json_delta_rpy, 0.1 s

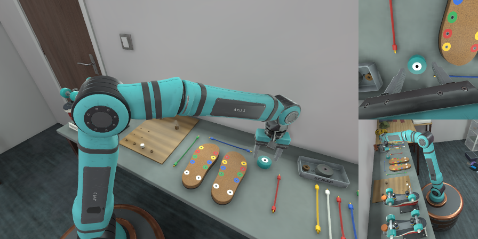R 492 -584 853, 0 1 -100, -11 99 1, 68. Camera -88 -463 1413, 74 33 -59, 37 -93 -5

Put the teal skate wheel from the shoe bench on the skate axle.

{"arm": {"position": {"x": -0.3, "y": -0.3, "z": -7.7}}}
